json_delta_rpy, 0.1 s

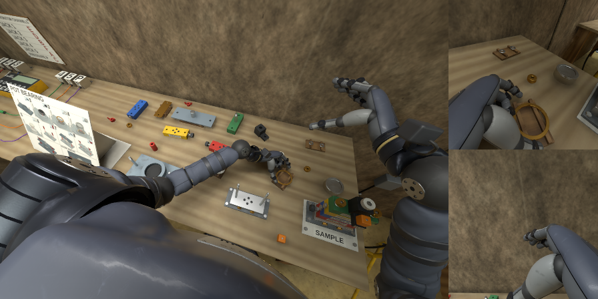R 478 -51 412, 36 77 -53, 89 -11 43, 96, tips 15 -12 123, 21 106 124, 4 106 125, -13 107 122, -28 104 102. L 481 -58 39, -25 -69 -68, -94 34 0, 54, tips 15 0 125, 15 -94 125, 6 -43 74, -10 -40 66, -21 -39 60. Base. Camera 112 31 677, 48 24 -84, 44 -90 0

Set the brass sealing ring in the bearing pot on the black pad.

{"left": {"position": {"x": -1.2, "y": -2.9, "z": -4.8}, "grip": 0.51, "thumb": {"thumb_x": 0.0, "thumb_y": -1.9, "thumb_z": 0.0}, "index": {"index_x": 0.0, "index_y": 2.3, "index_z": 0.0}}}
